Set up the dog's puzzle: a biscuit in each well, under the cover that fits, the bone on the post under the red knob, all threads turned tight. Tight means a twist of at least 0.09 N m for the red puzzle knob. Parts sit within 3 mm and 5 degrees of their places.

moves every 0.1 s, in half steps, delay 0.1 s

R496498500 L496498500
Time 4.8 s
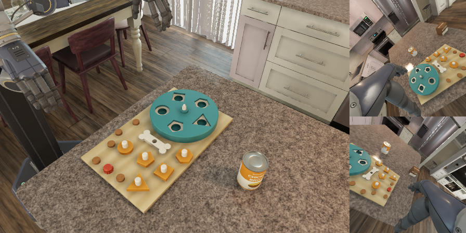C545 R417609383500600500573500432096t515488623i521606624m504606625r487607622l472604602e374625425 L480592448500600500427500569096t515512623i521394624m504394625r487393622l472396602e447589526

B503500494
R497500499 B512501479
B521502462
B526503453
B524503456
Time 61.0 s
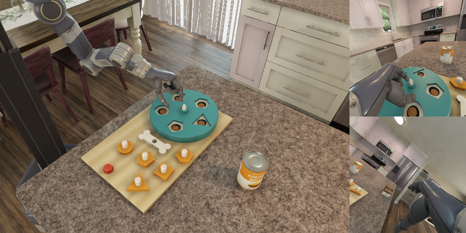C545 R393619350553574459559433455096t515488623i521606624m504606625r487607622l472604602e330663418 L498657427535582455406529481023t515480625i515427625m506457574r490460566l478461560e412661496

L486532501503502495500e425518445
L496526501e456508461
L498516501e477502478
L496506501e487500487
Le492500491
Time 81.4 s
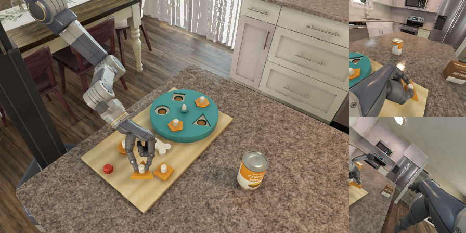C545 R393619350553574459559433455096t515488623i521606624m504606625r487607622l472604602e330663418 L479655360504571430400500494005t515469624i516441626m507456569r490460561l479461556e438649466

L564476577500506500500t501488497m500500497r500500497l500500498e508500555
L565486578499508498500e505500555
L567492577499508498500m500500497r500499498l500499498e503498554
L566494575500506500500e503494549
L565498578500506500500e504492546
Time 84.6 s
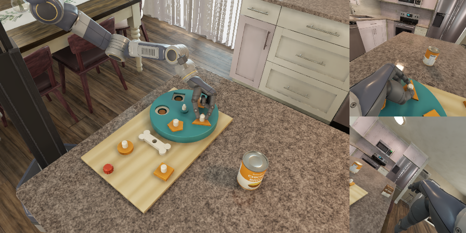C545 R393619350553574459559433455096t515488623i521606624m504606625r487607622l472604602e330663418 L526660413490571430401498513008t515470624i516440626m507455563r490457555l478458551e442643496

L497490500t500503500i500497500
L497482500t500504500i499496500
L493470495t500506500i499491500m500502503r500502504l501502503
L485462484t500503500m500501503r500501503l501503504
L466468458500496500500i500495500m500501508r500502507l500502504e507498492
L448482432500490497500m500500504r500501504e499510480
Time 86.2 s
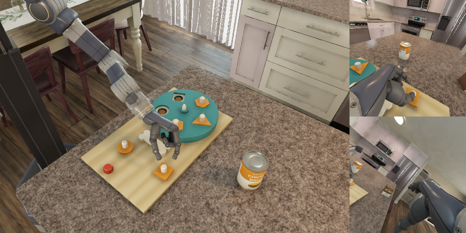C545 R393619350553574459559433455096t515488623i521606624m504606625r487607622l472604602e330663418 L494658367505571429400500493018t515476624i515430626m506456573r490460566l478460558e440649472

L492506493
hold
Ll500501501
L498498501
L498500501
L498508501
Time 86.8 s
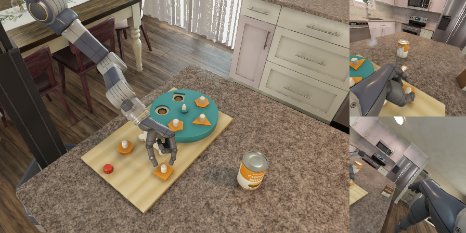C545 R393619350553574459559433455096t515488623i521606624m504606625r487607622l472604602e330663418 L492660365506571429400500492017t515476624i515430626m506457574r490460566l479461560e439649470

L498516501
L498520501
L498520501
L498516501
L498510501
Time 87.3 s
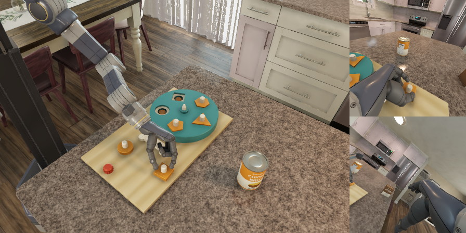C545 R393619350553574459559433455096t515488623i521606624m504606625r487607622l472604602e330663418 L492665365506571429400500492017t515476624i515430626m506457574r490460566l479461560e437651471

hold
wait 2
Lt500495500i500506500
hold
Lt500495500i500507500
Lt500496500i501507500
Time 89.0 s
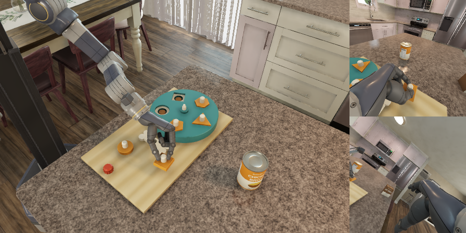C545 R393619350553574459559433455096t515488623i521606624m504606625r487607622l472604602e330663418 L493656369508571430401500489005t515469624i516441625m506457570r490460562l479460556e439649472

L510460592500488500500
L511472596500488500500m500500497r500500497l500500498
L511482596500488500500e472516545
L512488598500488500500m500500497r499499498l500499498
L512492601500488500500
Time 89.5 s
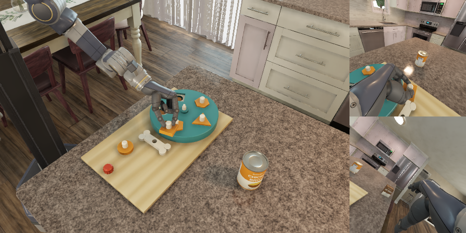C545 R393619350553574459559433455096t515488623i521606624m504606625r487607622l472604602e330663418 L497646394516570431403500477005t515469624i516441625m506456566r491460558l479461553e434653484

L511494599500488500500
L511496599500488500500m500499498r500499499l500499499
L511502599500488500500e457516527
L512508598500488500500e455514524
L512514595500488500500r500498499
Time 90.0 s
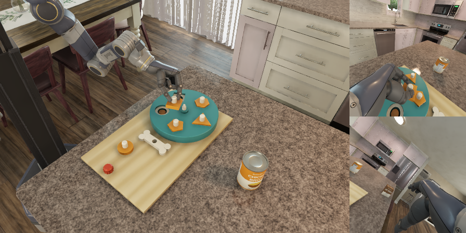C545 R393619350553574459559433455096t515488623i521606624m504606625r487607622l472604602e330663418 L501645422524570433406500466006t515469624i516441625m507456563r490459557l478459551e421659492

L509524588500488500500
L507534576503488500500
L504536550502492499500
L501536527500496500500
L499528511
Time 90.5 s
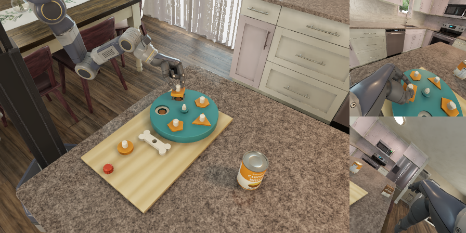C545 R393619350553574459559433455096t515488623i521606624m504606625r487607622l472604602e330663418 L504653444531571436410500457006t515469624i516441625m507455563r490457556l478459551e406663492

L498516504
L498506501
L498500501500498500500
hold
L496498501
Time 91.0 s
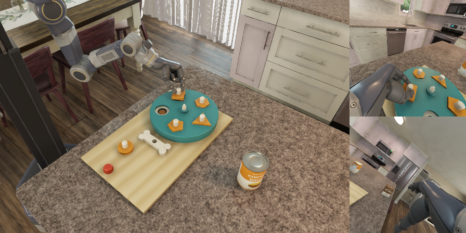C545 R393619350553574459559433455096t515488623i521606624m504606625r487607622l472604602e330663418 L505657446531571437410500456006t515469624i516441625m507455563r490457556l478459551e402664490

hold
hold
L498502501500502500500
L500506500
L500508500498502501500
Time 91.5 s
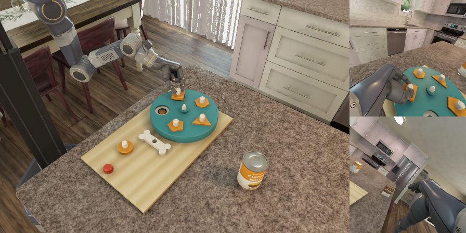C545 R393619350553574459559433455096t515488623i521606624m504606625r487607622l472604602e330663418 L504658446531571436410500456006t515469624i516441625m507455563r490457556l478459551e402665490

L497508500
L497508503500502500500
L498506501
hold
hold
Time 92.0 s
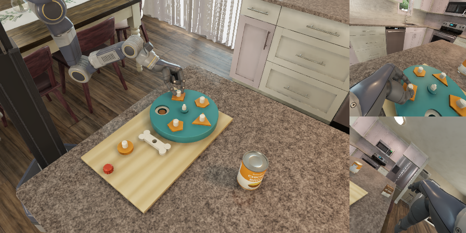C545 R393619350553574459559433455096t515488623i521606624m504606625r487607622l472604602e330663418 L505660446530571436410499457006t515469624i516441625m507455563r490457556l478459551e401665489

hold
Lt501494499i501506499
Lt499500500i500501500
Lt500502500i500499500
Lt500503500i500497500
L497494500t500503500i499496500
L497486500t500506500i499491500m500500502r500501502l500501501
L494474499t500504500m500503504r500503503l501503503
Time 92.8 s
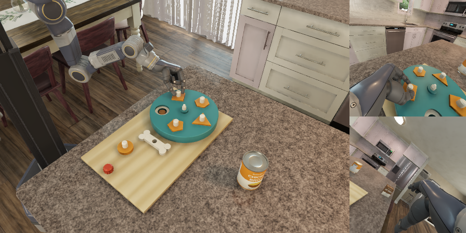C545 R393619350553574459559433455096t515488623i521606624m504606625r487607622l472604602e330663418 L505660445529571436409499457010t515472625i516438626m507455563r490457556l478459551e401665489

L489466493m500501507r500501505l501502505
L473468470m500500504r500501503
L456476445503498500500m500500503r500500502e502500496
L442488428m500500502r500499503l500500502e493502488
L435496422503498500500r500499504e488504482
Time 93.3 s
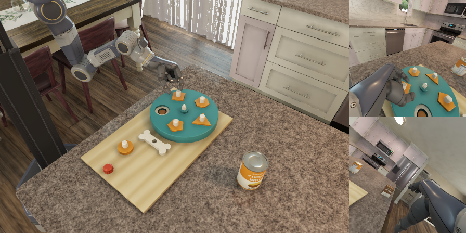C545 R393619350553574459559433455096t515488623i521606624m504606625r487607622l472604602e330663418 L499653439530571436410499457018t515476625i515430626m507457569r490459561l479461556e404664490

L433500420m500500502l500500502e492504483
L435504422501498502500m500500502r500500502l500500502e500502487
L436508423501496502500m500500502r500501501e512500490
L435508422m500500502l500500502e528498490
L436510421503498500500m499500502e544494488
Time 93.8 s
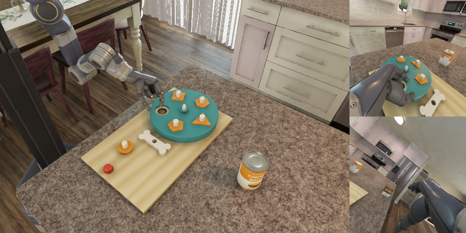C545 R393619350553574459559433455096t515488623i521606624m504606625r487607622l472604602e330663418 L482654417531573439411500454018t515476625i515430626m507457572r490458565l478461559e403665486

L437510422503498500500m499499502r500501501e556488480
L440512425501498502500e559486471
L442514431501498502500m500499501e554486462
L452512444e543486461
L462512456
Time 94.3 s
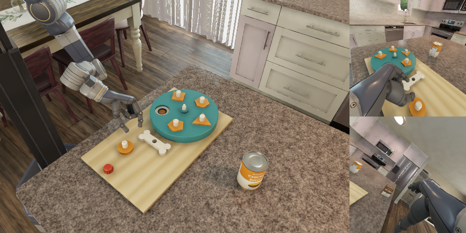C545 R393619350553574459559433455096t515488623i521606624m504606625r487607622l472604602e330663418 L465657396532574441412500452018t515476625i515430626m506457574r490460566l478461560e417662479

L475512472500500500500
L486510486
hold
L497502500
hold
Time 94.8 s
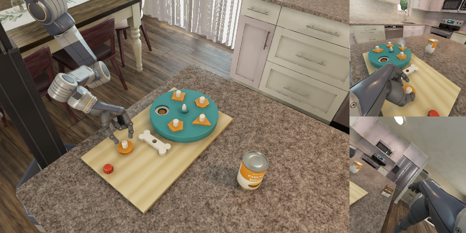C545 R393619350553574459559433455096t515488623i521606624m504606625r487607622l472604602e330663418 L459660389533574441412500452018t515476625i515430626m506457574r490460566l478461560e420661474

hold
hold
hold
L500498503
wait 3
L498508501
L498516501501500502500
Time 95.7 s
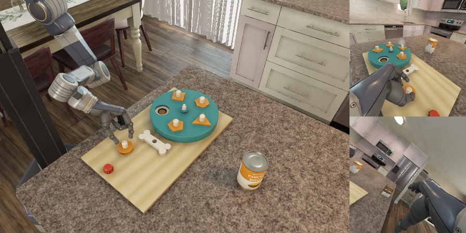C545 R393619350553574459559433455096t515488623i521606624m504606625r487607622l472604602e330663418 L459660389532574441412500452018t515476625i515430626m506457574r490460566l478461560e420661474

L498520501
L498520501
L497516503
L498510501
L498504501
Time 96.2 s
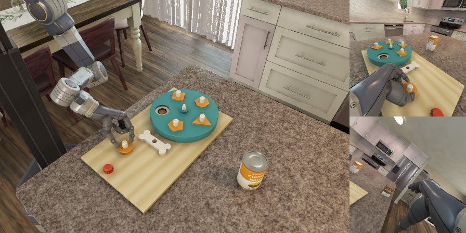C545 R393619350553574459559433455096t515488623i521606624m504606625r487607622l472604602e330663418 L459666389532575442412500452018t515476625i515430626m506457574r490460566l478461560e416662476

hold
hold
Lt500494500i500507500
hold
Li501507500
L498500501t500495500i501508500
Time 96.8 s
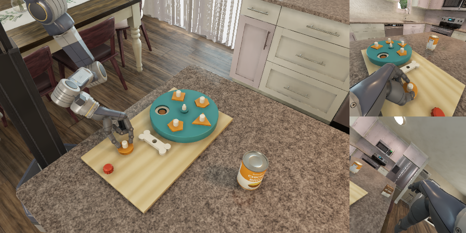C545 R393619350553574459559433455096t515488623i521606624m504606625r487607622l472604602e330663418 L459666389532575442412500452012t515472625i515435626m506457574r490460566l478461560e416662476

Lt500496500i501507500
Lt500495500i501508500
L498494501t500496499i501505498l501500499
L498486501t500492497i501509496m500500498r500500498l501499498
L500476503t501487496i502513495m500500497r500500497l501500497
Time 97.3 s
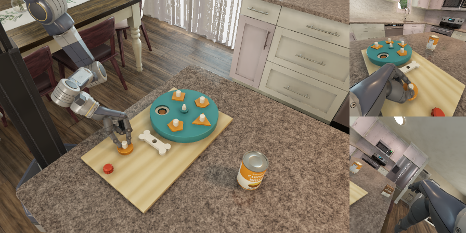C545 R393619350553574459559433455096t515488623i521606624m504606625r487607622l472604602e330663418 L459666389532575442412500452006t515470625i516440627m506456574r490460566l478461560e416662476

L503466507502498499500t501487496i501512496m500500497
L518456526t501487496i502512496m500500497r500500497l501500497e521492501
L533452548500496500500m500500497r500500497e513494516
L547462568498494501500m500500497l501500498e493502529
L557478580500494500500m500500497r500500497l500500498e472510538
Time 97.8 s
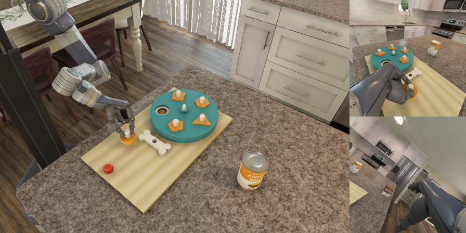C545 R393619350553574459559433455096t515488623i521606624m504606625r487607622l472604602e330663418 L464656394533575443413500450005t515469624i516441626m506456570r490460562l479461556e420661476

L563492585500494500500e457514539
L562498584500492500500m500500497r500500497l500500498e453514530
L560502580500492500500e454510522
L553506573499494498500m500500497r499499498l500499498e458508515
L540508560
